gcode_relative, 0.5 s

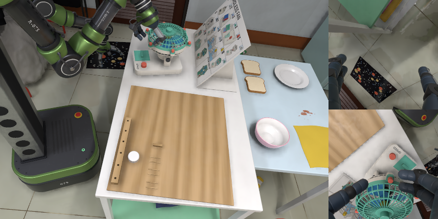R 514 -138 998, 13 8 -99, -58 82 -1, 48, tips 0 -33 129, 12 32 131, -12 32 131. L 419 307 554, 37 11 -92, -89 -25 -39, 126, tips 0 75 145, 12 -74 147, -12 -74 147. Base. Camera 258 -885 1578, 28 55 -79, 94 -32 11

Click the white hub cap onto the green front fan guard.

T1 G91 G1 X-42.6 Y-104.7 Z-19.8 A0.0 B-0.6 C-14.1 S48.3
